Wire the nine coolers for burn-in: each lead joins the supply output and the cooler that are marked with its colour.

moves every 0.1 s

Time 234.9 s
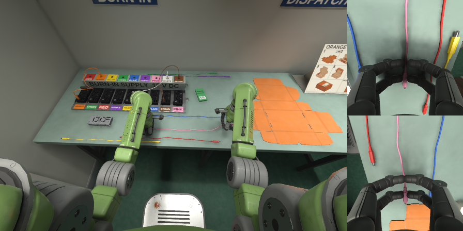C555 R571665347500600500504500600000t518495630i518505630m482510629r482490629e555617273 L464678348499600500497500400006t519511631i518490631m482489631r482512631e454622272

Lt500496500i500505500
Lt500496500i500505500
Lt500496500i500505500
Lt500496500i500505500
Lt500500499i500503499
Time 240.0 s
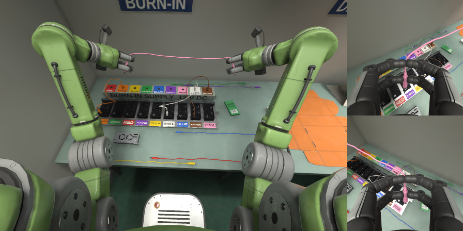C555 R558587372462565566587500550000t518495630i518505630m482510629r482490629e565597274 L454587375543564563583500444000t519507630i518495630m482490629r482510629e443602281

B526542500
B521535500
B516525500
B510515500
hold
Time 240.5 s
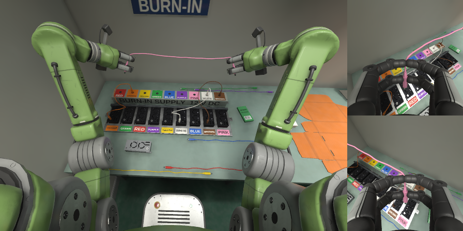C555 R558587371462565566587500550000t518495630i518505630m482510629r482490629e564597274 L455587375543564563583500444000t519507630i518495630m482490629r482510629e442602282

hold
hold
hold
hold
hold
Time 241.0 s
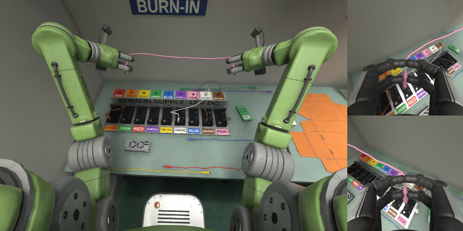C555 R557587372462564566587500550000t518495630i518505630m482510629r482490629e561597276 L454587376543564563583500444000t519507630i518495630m482490629r482510629e440602284

hold
L500498498
hold
hold
hold
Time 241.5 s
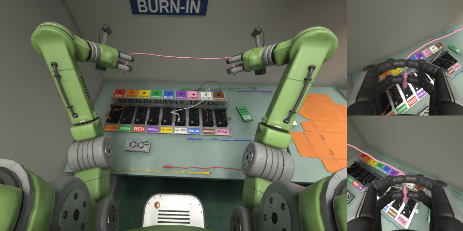C555 R557587372462564566587500550000t518495630i518505630m482510629r482490629e561597276 L454586375543564564583500444000t519507630i518495630m482490629r482510629e440602284

hold
R501504497 L511502503502501499500
R503509494499499499500e501508499 L524504507503502497500e504504501
R507515490498498499500 L540506512505503495500
R509520488498498499500 L552508515507504494500
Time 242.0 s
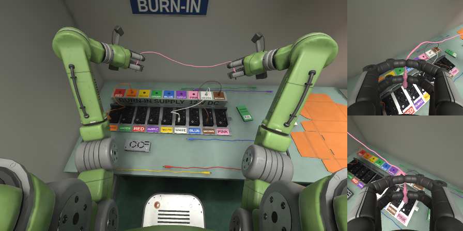C555 R560591369461566564586500551000t518495630i518505630m482510629r482490629e562599275 L467588380549558565581499441000t519507630i518495630m482490629r482510629e444604284

R509522488498498499500 L557509517508504494500
R509522487498498499500 L557509517508504494500
R508522487498498498500 L557509518509505493500
R508522487498498498500 L556509518509505493500
R508522488498498499500 L556509518508504493500
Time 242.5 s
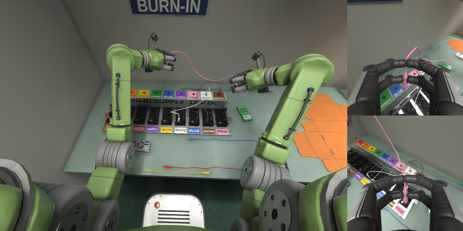C555 R564603363461569561584499554000t518495630i518505630m482510629r482490629e561605268 L496593389559544567576499434000t519507630i518495630m482490629r482510629e453612286

R508522488498498499500 L557510517508504493500
R509522487497498498500 L556514517509504493500
R508522487497498498500 L552519516509504493500
R508522487498498499500 L544532513510504492500
R508522487498498499500 L533544510510503491500
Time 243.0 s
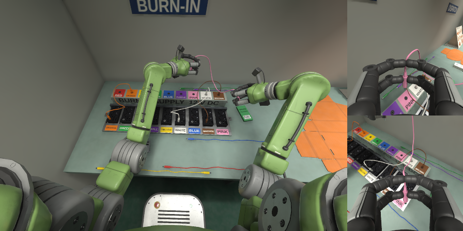C555 R569617356460572556582500558000t518495630i518505630m482510629r482490629e560609263 L527606399570524568570500428000t519507630i518495630m482490629r482510629e462618288

R508522487498498498500 L519555505509501491500
R507521488498498498500e503523501 L507559501509500491500e500516493
R507521488498498499500 L501563498508500492500
R508521488498498499500 L498562499507500493500
R506517490498498499500 L501546503505500495500
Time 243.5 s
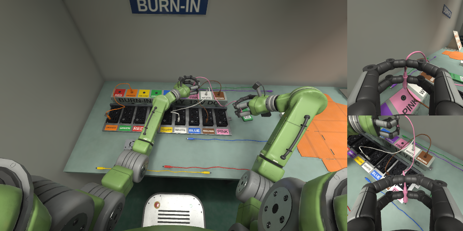C555 R573628350460575553580500560000t518495630i518505630m482510629r482490629e561617260 L531634400573505569569500427000t519507630i518495630m482490629r482510629e462630283

R504511493498499499500 L505530506
R502506495 L506516505
R500503497 L504508502501500500500
R500501498 L501502501
hold
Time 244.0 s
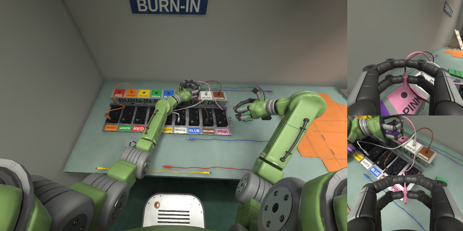C555 R575632348460576551579500561000t518495630i518505630m482510629r482490629e560618259 L533644403572502569569501428000t519507630i518495630m482490629r482510629e464632287

R499499499 L499499499
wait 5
L498498499
hold
hold
hold
